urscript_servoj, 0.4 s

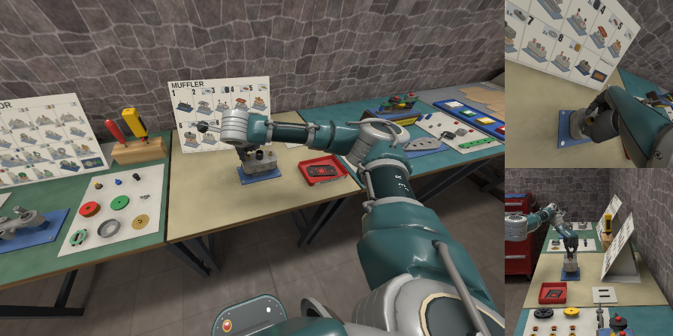R joints 82 40 -84 110 48 -98 96, 563 -119 112, 0 0 -100, 86 -51 0, 7, tips 15 31 124, 15 63 125, 7 42 70, -10 40 62, -22 39 56. Torso joints 689. Base. Head -16 49. Camera 129 -25 547, 63 -18 -75, -28 -96 0
servoj([1.4383, 0.6989, -1.4723, 1.9182, 0.8342, -1.7122, 1.6792])
rq_move(237)
set_thumb([0.015, 0.031, 0.124])
set_index([0.015, 0.063, 0.125])
set_middle([0.007, 0.042, 0.070])
set_ring([-0.010, 0.040, 0.062])
set_little([-0.022, 0.039, 0.056])
set_torso([0.689])
set_base([0.000, 0.000, 0.0000])
set_head([-0.2803, 0.8485])

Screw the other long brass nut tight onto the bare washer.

servoj([1.4314, 0.7907, -1.4636, 1.9815, 0.8327, -1.6829, 1.6504])
set_thumb([0.015, 0.030, 0.124])
set_middle([0.006, 0.043, 0.073])
set_ring([-0.010, 0.039, 0.065])
set_little([-0.021, 0.039, 0.058])
set_base([0.000, 0.000, 0.0003])
set_head([-0.2791, 0.8480])
